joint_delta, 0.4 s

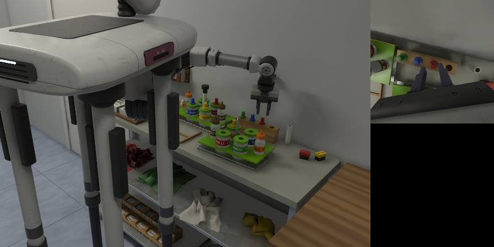R joints -12 104 91 98 91 89 84, 705 -311 125, 24 4 -97, 17 -99 0, 30. Torso joints 603. Base. Camera -710 -616 709, 82 39 -42, 44 -90 2

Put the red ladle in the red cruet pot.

R502496505500506495498500 B500500500
